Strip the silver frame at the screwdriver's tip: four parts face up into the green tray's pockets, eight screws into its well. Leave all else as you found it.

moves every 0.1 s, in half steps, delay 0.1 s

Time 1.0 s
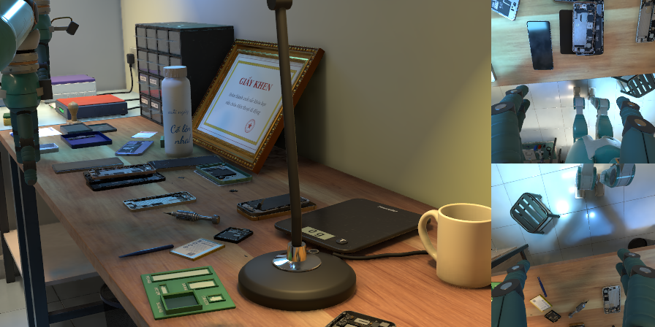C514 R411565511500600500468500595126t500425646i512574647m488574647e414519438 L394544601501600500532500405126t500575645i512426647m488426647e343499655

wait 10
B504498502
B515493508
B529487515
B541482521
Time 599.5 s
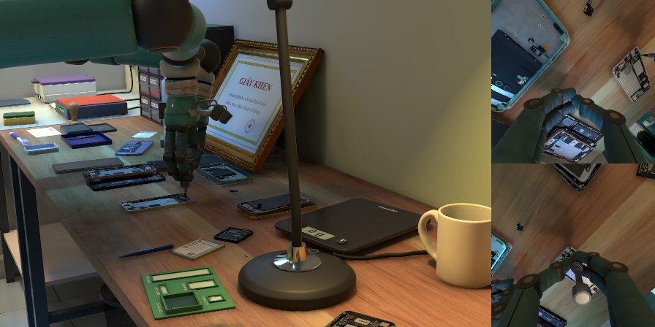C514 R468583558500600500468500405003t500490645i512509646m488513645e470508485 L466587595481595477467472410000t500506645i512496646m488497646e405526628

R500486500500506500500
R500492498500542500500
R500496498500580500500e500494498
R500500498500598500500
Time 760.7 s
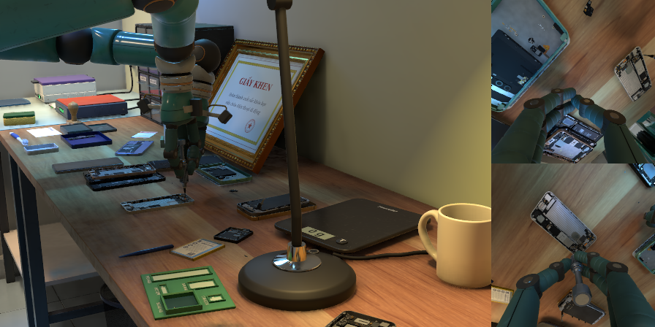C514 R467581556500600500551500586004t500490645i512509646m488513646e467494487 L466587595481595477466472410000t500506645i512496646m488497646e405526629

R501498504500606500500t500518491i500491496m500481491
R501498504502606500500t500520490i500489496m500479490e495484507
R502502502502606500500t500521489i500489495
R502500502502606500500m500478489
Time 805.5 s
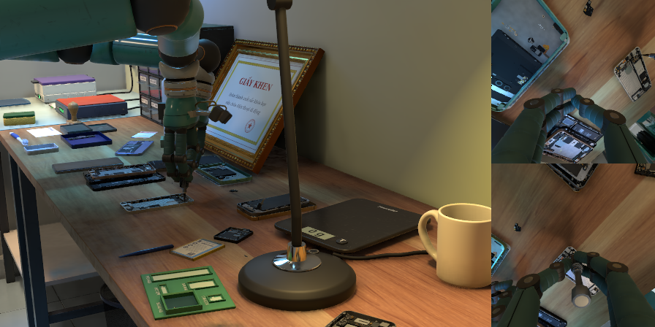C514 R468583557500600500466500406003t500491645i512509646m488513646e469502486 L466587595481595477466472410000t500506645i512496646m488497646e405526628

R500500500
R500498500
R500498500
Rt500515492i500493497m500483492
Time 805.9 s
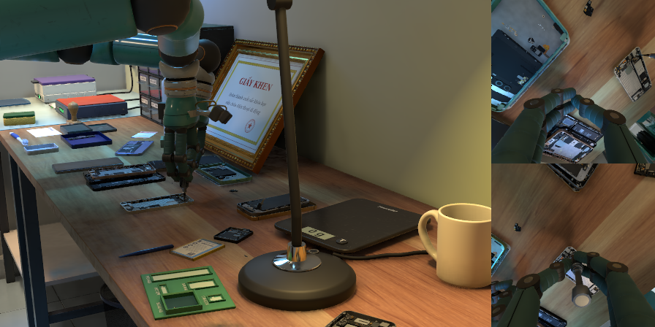C514 R468583557500600500466500406003t500491645i512509646m488513646e469502486 L466587595481595477467472410000t500506645i512496646m488497646e405526628

R502500500t500514493i500494497m500483493
R502502500
R500504500m500484493
R500504500
hold
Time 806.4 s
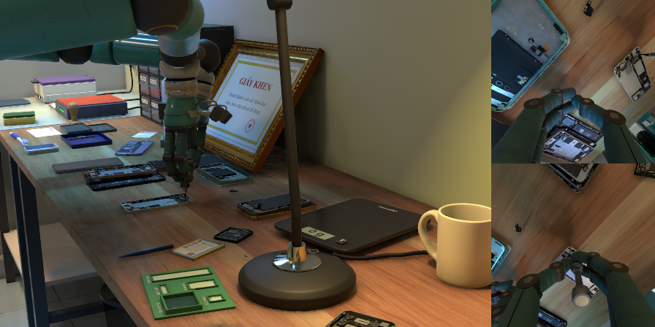C514 R468583557500600500466500406004t500490645i512509646m488513646e469502486 L466587595481595477466472410000t500506645i512496646m488497646e405526628

R500504500t500517492i500492497m500482492
Rt500519490i500490496m500480491
Rt500521489i500488495m500479490
hold
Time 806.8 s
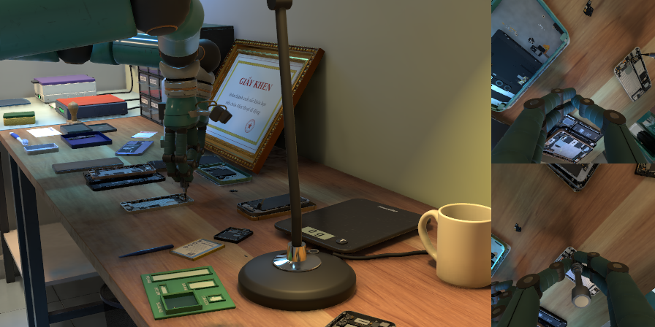C514 R468583557500600500466500406003t500491645i512509646m488513646e469502486 L466587595481595477467472410000t500506645i512496646m488497646e405526628

hold
hold
hold
hold
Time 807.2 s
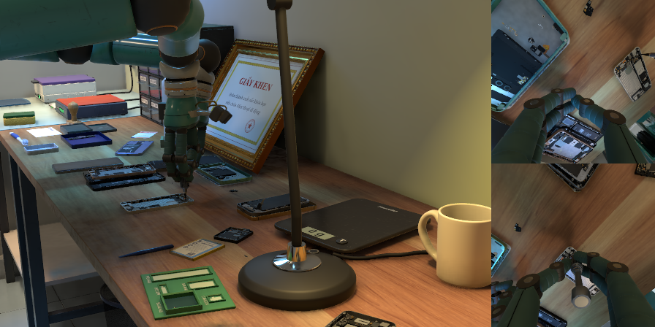C514 R468583557500600500466500406003t500491645i512509645m488513645e469502486 L466587595481595477467472410000t500506645i512496646m488497646e405526628

hold
hold
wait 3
R500500500
R500498500e499492504
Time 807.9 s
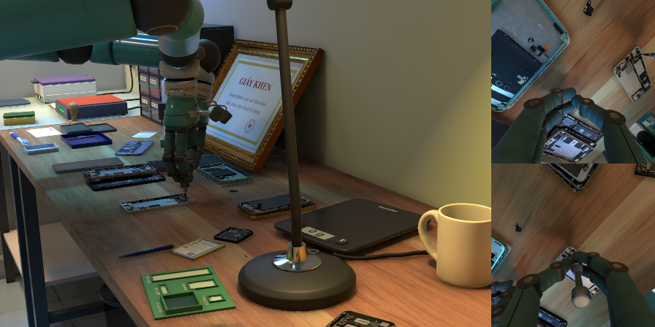C514 R468583557500600500466500406003t500491645i512509645m488513646e469502486 L466587595481595477466472410000t500506645i512496646m488497646e405526628

hold
Rt500515492i500494497m500482492
R500500500t500514493i500495498m500483493
R500502500
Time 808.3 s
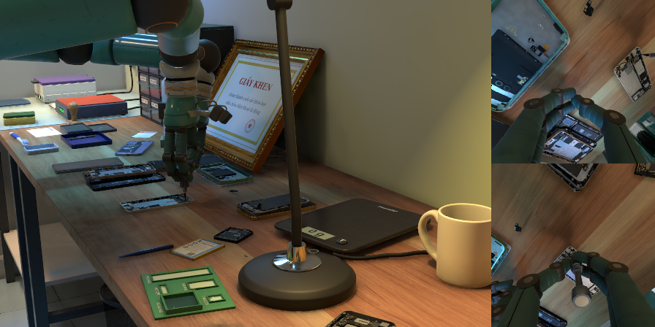C514 R468583557500600500466500406004t500490645i512509646m488513646e469501486 L466587595481595477466472410000t500506645i512496646m488497646e405526629

R500504500i500494498
R500504500
Rt500516492i500493497m500482492
Rt500518491i500491497m500481491
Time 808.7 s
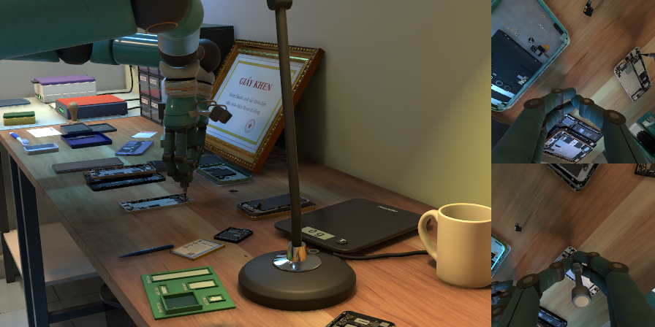C514 R468583557500600500466500406004t500490645i512509646m488513646e469501486 L466587595481595477466472410000t500506645i512496646m488497646e405526629

Rt500520490i500490496m500479490
Rt500521489i500489496m500478490
hold
hold
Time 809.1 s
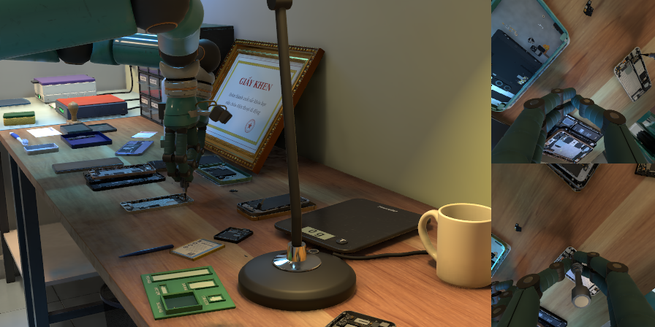C514 R468583557500600500466500406003t500491645i512509646m488513646e469501486 L466587595481595477467472410000t500506645i512496646m488497646e405526628

hold
hold
hold
hold
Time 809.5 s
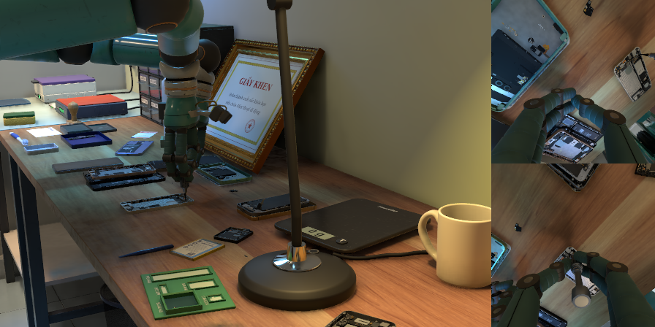C514 R468583557500600500466500406003t500491645i512509646m488513646e469501486 L466587595481595477466472410000t500506645i512496646m488497646e405526628

hold
hold
hold
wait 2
R500502500
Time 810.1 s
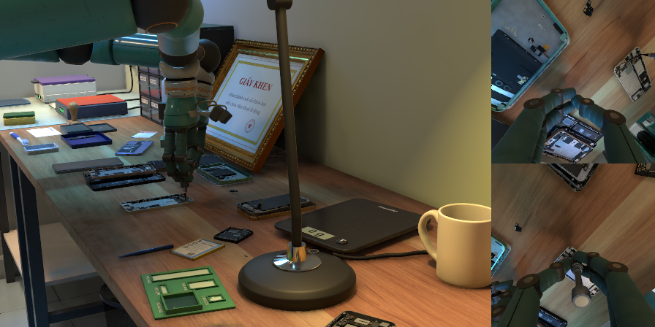C514 R468583557500600500466500406003t500491645i512509646m488513646e469501486 L466587595481595477466472410000t500506645i512496646m488497646e405526628

R500500500
R500498500
R500496500t500518490i500491496m500480490
R500492500t500514493i500495498m500483493
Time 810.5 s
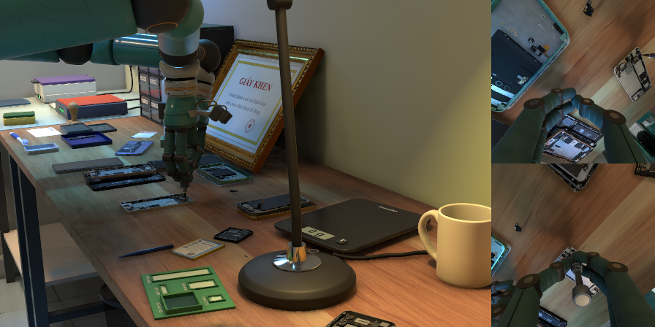C514 R468583557500600500466500406003t500491645i512509646m488513646e469501486 L466587595481595477467472410000t500506645i512496646m488497646e405526628

R500490500
R500488500500508500500
R500492498500542500500
R500496498500580500500e498490500
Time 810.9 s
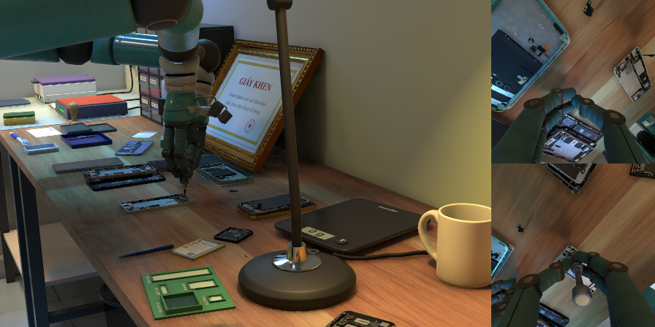C514 R468581557500600500455500411004t500490645i512509646m488513646e469500486 L466587595481595477466472410000t500506645i512496646m488497646e405526628

R500500498500598500500
R500500498502602500500t500517492i500492497m500481492
R499502496502604500500t500519490i500490496m500480490e499492496
R499500496500604500500t500521489i500489495m500478489
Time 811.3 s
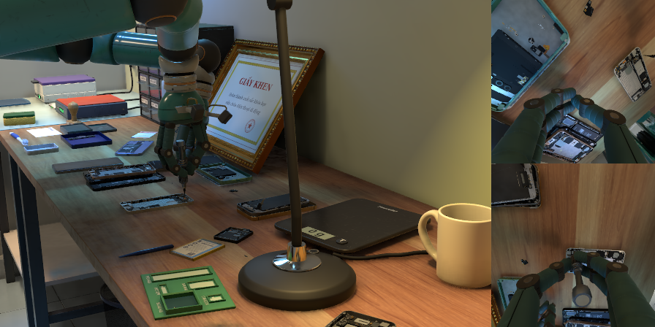C514 R468581556500600500406500465004t500490645i512509646m488513646e469499485 L466587595481595477466472410000t500506645i512496646m488497646e405526628

R498498498500602502500e498490500
R498496500502602500500
R498500498500602500500e498486502
R498502498500604500500
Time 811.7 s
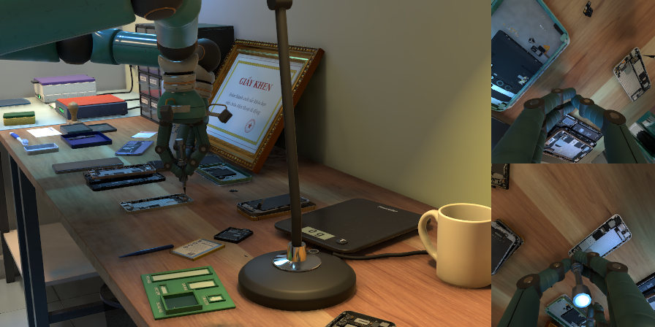C514 R468581556500600500408500538003t500491645i512509646m488513646e468496486 L466587595481595477467472410000t500506645i512496646m488497646e405526628

R498500500502604500500
R496502499502602500500e496490503
R496500501500602502500
R496498503500602502500e495484507
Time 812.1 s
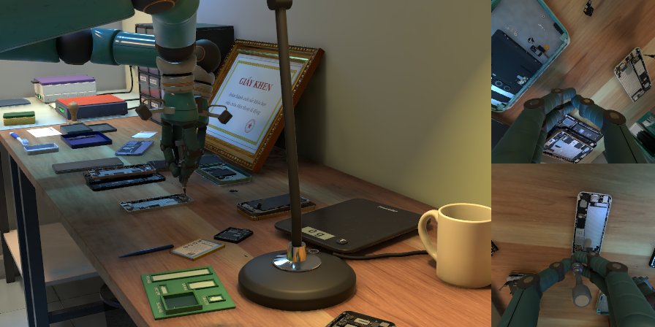C514 R467581556500600500459500591003t500491645i512509646m488513646e468494486 L466588595481595477466472410000t500506645i512496646m488497646e405526629

R498500502500604500500
R498500502500596500500
R500500500500560500500
R500500500502522500500
